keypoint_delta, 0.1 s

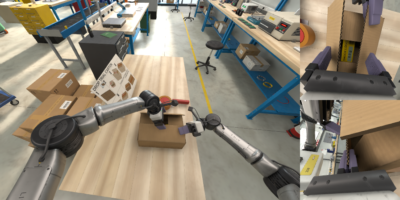R 169 568 258, -96 17 -21, 4 85 53, 3. L 67 536 313, 42 91 -3, -9 1 -100, 94. Base. Head -12 50. Camera 704, 0 77 64, 100 0 0

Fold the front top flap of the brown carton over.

R501500499497484495499516516 L501502497500498501500501492 B500500500 E500500
